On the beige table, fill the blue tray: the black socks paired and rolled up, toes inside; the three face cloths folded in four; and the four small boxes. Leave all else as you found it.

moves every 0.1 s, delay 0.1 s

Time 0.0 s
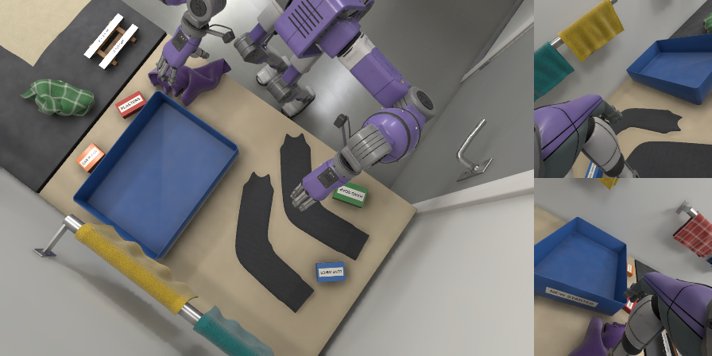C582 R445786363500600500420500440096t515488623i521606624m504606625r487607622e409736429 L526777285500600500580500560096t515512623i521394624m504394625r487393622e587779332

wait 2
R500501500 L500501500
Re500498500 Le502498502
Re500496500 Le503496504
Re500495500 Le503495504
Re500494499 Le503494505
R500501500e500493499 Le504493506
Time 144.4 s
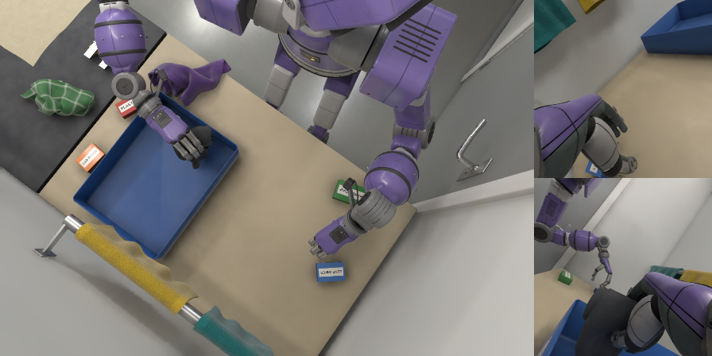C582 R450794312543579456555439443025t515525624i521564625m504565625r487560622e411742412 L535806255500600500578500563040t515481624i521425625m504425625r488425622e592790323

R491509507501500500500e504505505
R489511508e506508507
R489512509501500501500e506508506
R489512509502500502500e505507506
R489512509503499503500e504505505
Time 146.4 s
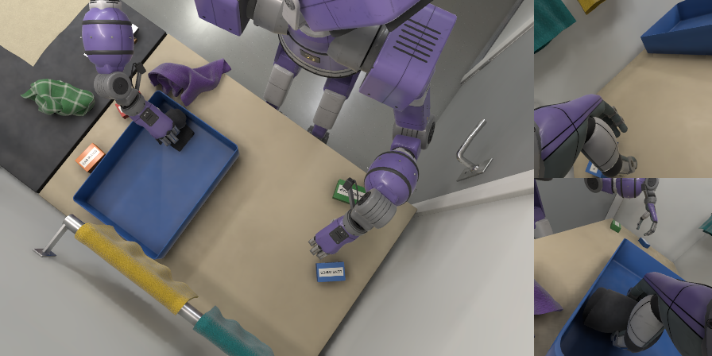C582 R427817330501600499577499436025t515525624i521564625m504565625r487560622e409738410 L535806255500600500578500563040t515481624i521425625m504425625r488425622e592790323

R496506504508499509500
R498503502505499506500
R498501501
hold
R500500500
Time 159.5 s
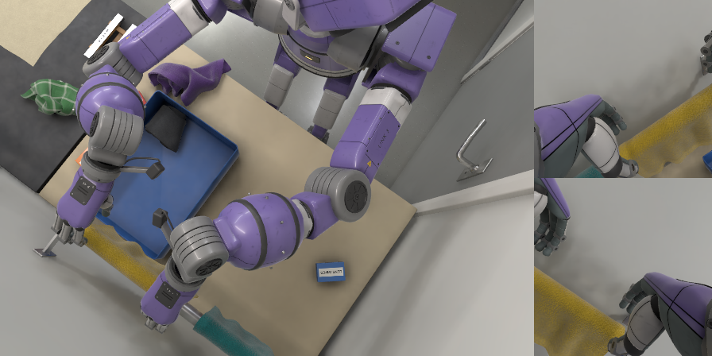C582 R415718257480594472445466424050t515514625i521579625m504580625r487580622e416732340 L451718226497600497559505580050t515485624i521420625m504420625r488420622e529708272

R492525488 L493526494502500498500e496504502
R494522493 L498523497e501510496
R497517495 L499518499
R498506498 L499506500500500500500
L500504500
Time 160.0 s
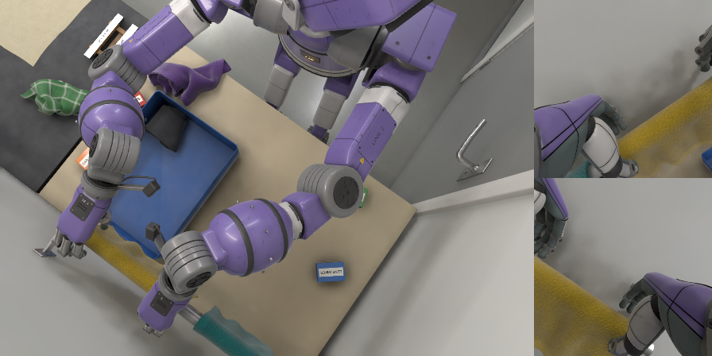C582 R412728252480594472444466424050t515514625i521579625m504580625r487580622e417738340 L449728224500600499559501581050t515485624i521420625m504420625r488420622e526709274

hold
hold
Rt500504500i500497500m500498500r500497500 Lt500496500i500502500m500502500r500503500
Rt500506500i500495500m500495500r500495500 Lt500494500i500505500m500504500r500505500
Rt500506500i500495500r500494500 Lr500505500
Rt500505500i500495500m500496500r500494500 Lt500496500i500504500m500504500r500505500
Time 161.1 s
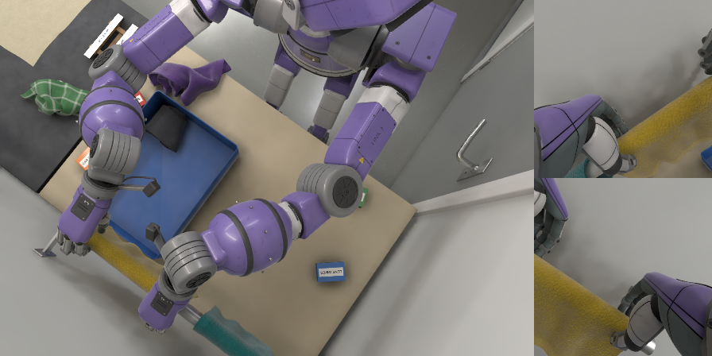C582 R411728252480594472444466424032t515523625i521570626m504571625r487568622e417738341 L449728224500600500559500581034t515478624i521429625m504429625r488431622e525709274

Rt500507499i500494500m500495500r500493499 Lt500496500i500504500m500504500r500505500
Rt500503499i500493499m500494499r500492499 Lt500495500i500504500m500504500r500506500
Ri500491499m500493499r501497499 Lt500494500i500505500m500505500r500506499
Ri500496499 Lt500498500i500505500m500505500r500507499
Rm500493499 Li500506500m500506500r500503499
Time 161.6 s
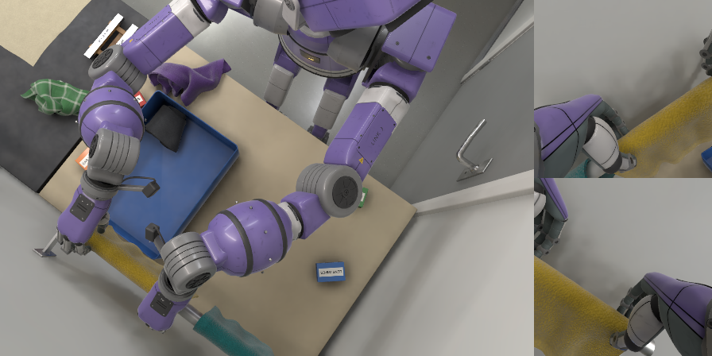C582 R411728252480594472445465424029t515522625i521566626m504566626r487565623e417738341 L449728223500600500559500581030t515478625i521432626m504432626r487434623e525709274

Rt501507499i500494499m500498499r500497499 Li500507499m500506499
Rt501512498i500491498m500496498 Li500508499m500504499
Rt501516496i499489497 Lt500491498i499505498
Rt501516496m501495498 Lt500486497i499508498m500505498r500503499
Lt501483496i499510497m500506498
R501501501i500489497 L501500501
R501500501
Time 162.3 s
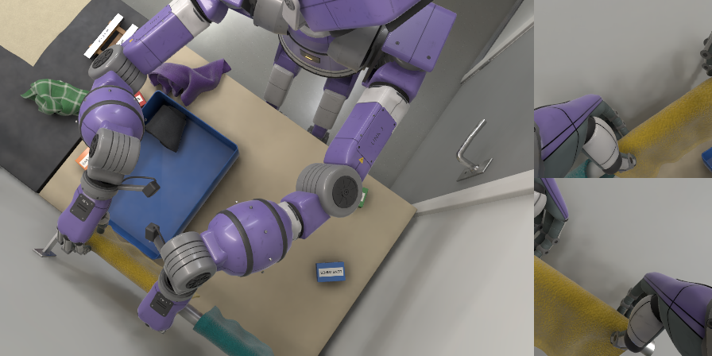C582 R411728252480594472445465424027t515524624i521566626m504566626r487565622e417738341 L449728223500600500559500581028t515477625i521433626m504433626r487435622e525709274

R501499501 L501499501r501503499
R501500501
R501501500r500498499 L500501500
R500502500 L500501500
R500501500t501509498 L500501500
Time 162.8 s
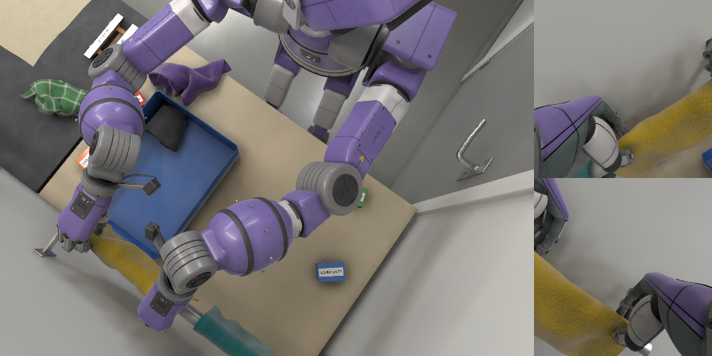C582 R412726253480594472444465424018t515529623i521562625m504563625r487562621e417737340 L449726224500600499559501581019t516469623i521436626m504435626r488437621e525708274

L499501500
R500501499t501507499m500498500 L499501500t500494499
R500501499 L500500500
R500500499i500496499 L500500500t500494499m500503499
R500500500t501505499i500496499m500498500 L500500500i500506499m500504499
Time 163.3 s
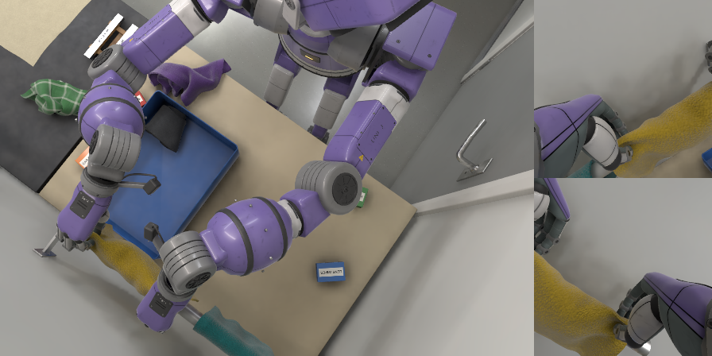C582 R412726253480594472444465424009t515535623i521558624m505561624r487561621e417737340 L449725224500600500559500581012t516465623i521439625m504438625r488438621e525707275

R499500500i500496499 L499500500
R499499500t500505499m500498500 L499499500t500495499i500506499
R500499500i499496499m500498499 Li500506498m500503499e502496500
Rm500498499 L500499501i500506498
R500499500 Lt501495499
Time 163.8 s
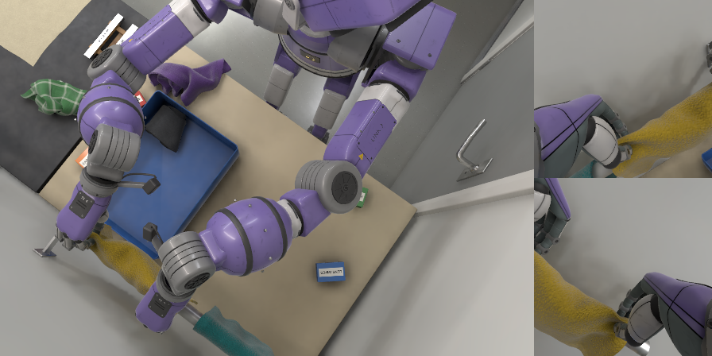C582 R412725253480594472444466424005t516537623i521556624m505559624r487561621e417737340 L449725224500600500559500581007t515463623i521442625m504441624r488438621e525706275

R500499500t500505499i500496499m500498500 L500499500m500502500
hold
Lt500495499i499505499m500502500
Rt501506498i500495499m500498500 Lt500494498m500502499
R500500500 Li499506498
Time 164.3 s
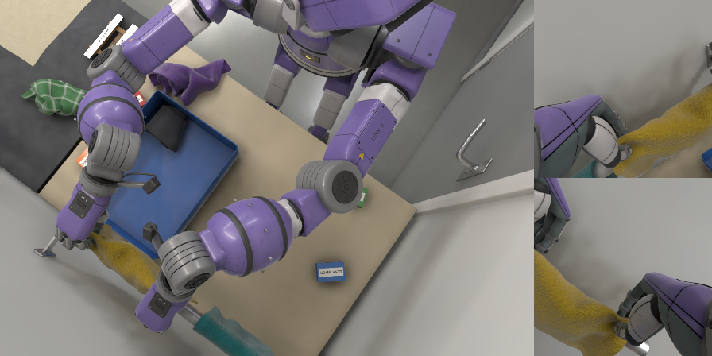C582 R412725253480594472444466424005t515537623i521555624m505558625r487561621e417736340 L449724224500600500559500581005t516463623i521442625m504442625r488438621e525705275

Rm500497499 Lm500503499
Rt501507498i500494498 Li500506498
hold
hold
hold
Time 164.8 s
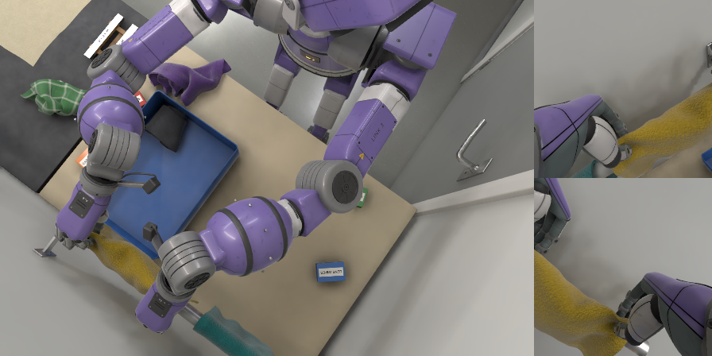C582 R412725253480594472444466424004t516537623i521555625m504557624r487561621e417736340 L449724224500600500559500581005t515463623i521443625m504443624r488438621e525705275

R500500500t501515495i499490497m500495499r500499500 L500500500t501486495i500510497m501504499r500502500
R500499501t502524489i498485493m500492497r500498499 L500499500t503476490i499516494m501507497r500503499
R501498501t503526488i498484493r501497499 L500498500t503475489i499517493r500503499
R501498501t503526488i499483493m500492497 L500498500t503475489m500507497r500503499
R501498500 L500498500t503475488i499518493
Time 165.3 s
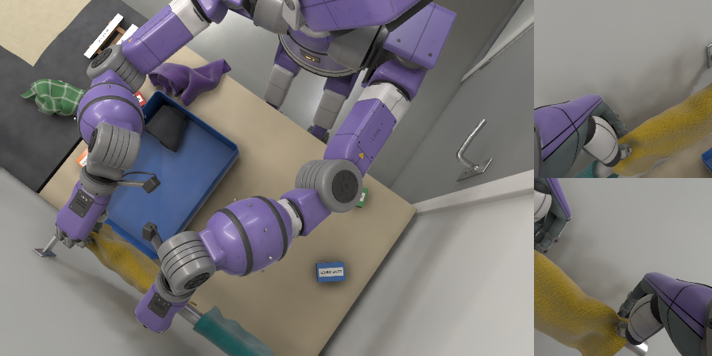C582 R412724254480594472444466424001t515538623i519554625m504555624r488559620e417736340 L449723224500600500559500581002t516461623i521444625m505444624r488441620e525705275

R501497501 L500497500m500508497e501494501
R501496501t502526488i495483492m501492496 L500496500t503474488r500501500e501492501
R501494502t502526488 L500494500i497518492m500509497e502492502
R501494501 L501493502498500502500i497519492e508498495
R501491501 L503491504495500504500t502473487m501509496r500501500e516505489
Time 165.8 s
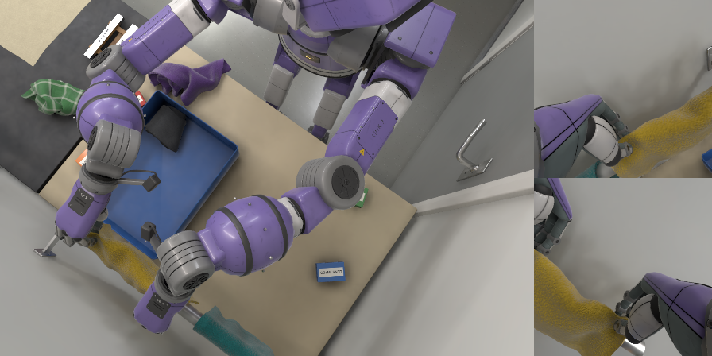C582 R413722254480594472444466424000t517540623i525553625m505554624r488558620e417735339 L449721224500600500559500581002t516461623i522444626m504445625r488443620e525702276

R502488502499500501500 L506490505493500505500t502472487
R503485502 L507487506492500506500m501509496
R503487502499500501500 L507488508491500507500i491514494r500501500
R502486502 L506487508491500507500
R502489502499500501500 L505490506493500505500i493516493
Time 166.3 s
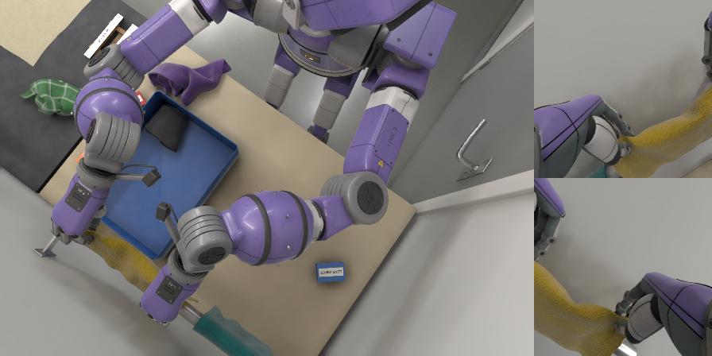C582 R414715255478593471445464425000t517540623i525553625m505554624r488558620e417731338 L451715227489598484557519580000t514460623i524446626m504445625r488444620e536705269

R501493501 L503494504496501503500i497519491m501510495r500501500
Lt505473487
R500499500 L500499500i493516492m501511495
Lt505474488i495517492r500501500
Li497518492
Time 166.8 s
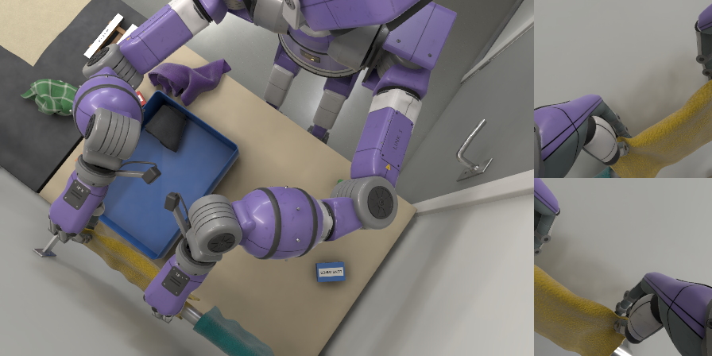C582 R414712255478593470445463425000t517540623i525553625m505554624r488558620e417730337 L452712228485597479557526578000t510458622i520446626m503444626r488445620e540707267

Li500519491
Li496518492r500501500
Lm502513494
Li498518492
Lt509474488r500501500
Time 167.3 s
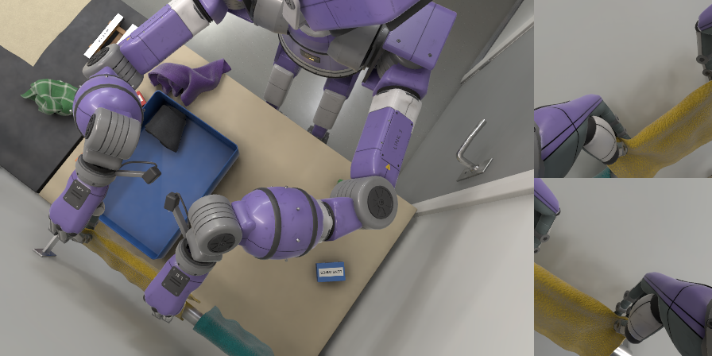C582 R414712255478593470445463425000t517540623i525553625m505554624r488558620e417730337 L452712228485597479557526578000t509458622i519447625m503443627r488446620e540707267

hold
hold
Lr500502500
hold
hold
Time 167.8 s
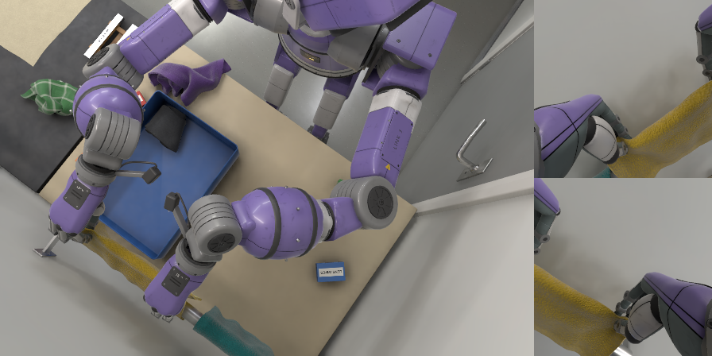C582 R414712255478593470445463425000t517540623i525553625m505554624r488558620e417730337 L452712228485597479557526578000t510458622i521448626m504442627r488447621e540707267

Lr500502499
hold
hold
hold
hold
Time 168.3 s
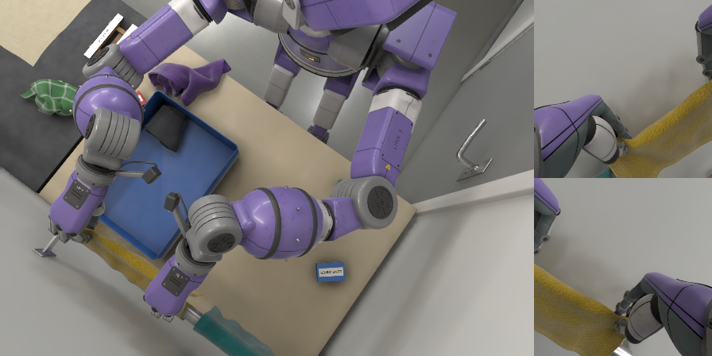C582 R414712255478593470445463425000t517540623i525553625m505554624r488558620e417730337 L452712228485597479557526578000t510458622i521448626m504442627r488448620e540707267

hold
hold
hold
hold
Le496507500
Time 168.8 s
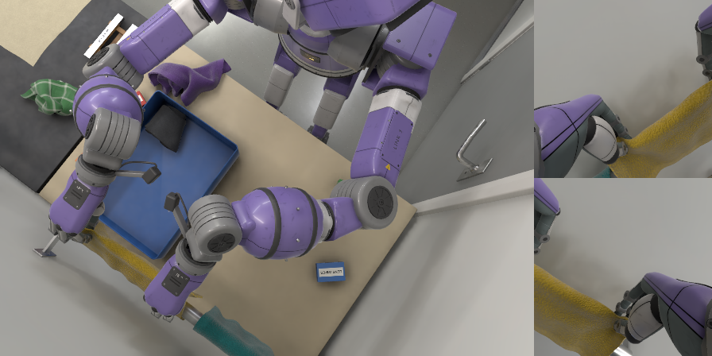C582 R414712255478593470445463425000t517540623i525553625m505554624r488558620e417730337 L452712228485597479557526578000t510458622i521448626m504442627r488448620e540707267

Le489517501
L499500500e484523504
R500499500 Le483522506
L500500500499499500500e482521507
L500501500e482522509
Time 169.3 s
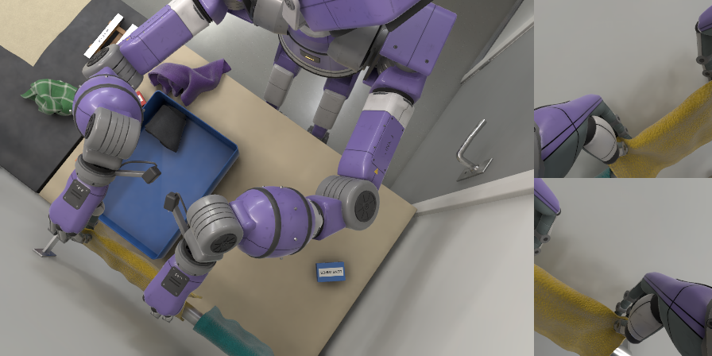C582 R414712255478593470445463425000t517540623i525553625m505554624r488558620e417729337 L452712228485597479557526578000t510458622i521448626m504442627r488448620e534715269

Le480518511
Le480516512
Le483513511
hold
hold
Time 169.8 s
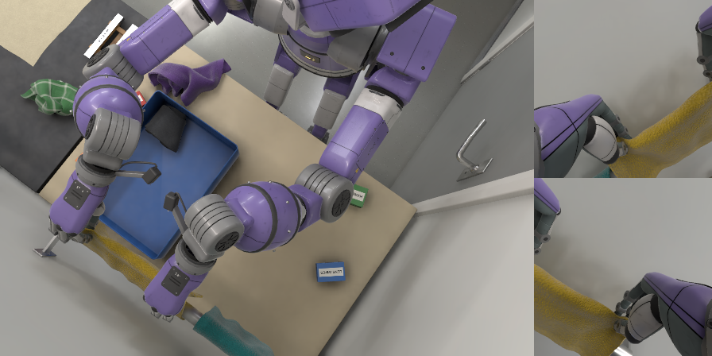C582 R414712255478593470445463425000t517540623i525553625m505554624r488558620e417730337 L452712228485597479557526578000t510458622i521448626m504442627r488448620e524724274

hold
hold
L500500500
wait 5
R506500508499500500500 L506499507499500501500e508506496
R513499516498500501500 L513499516497500503500e517512491
R519498524498500501500m500492496 L520499525495500504500e525515488
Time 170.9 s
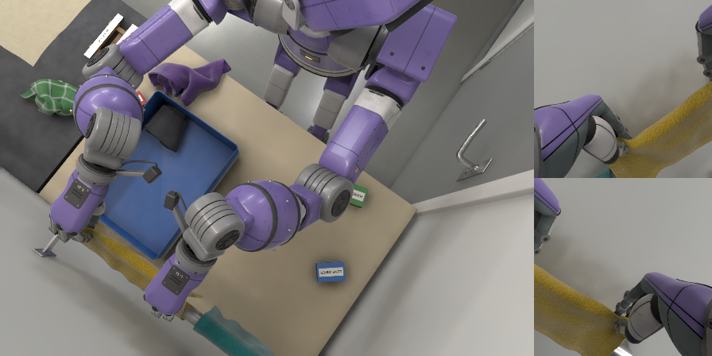C582 R415712257478593470445462425000t517540623i525553625m505554624r488558620e417730338 L453712229485596478556527578000t510458622i521448626m504442627r488448620e525725274

R523498528498500502500 L524499529494500504500e530513487
R525501528498500502500e495503508 L526501529494501504500i498519491e534509486
R527504526498500501500i494482492e494499509 L527505527495501504500m501515493e536508487
R528511520498500501500e493496510 L528512521496500504500e533514492
R529517513499500501500e494494509 L529519514496500503500
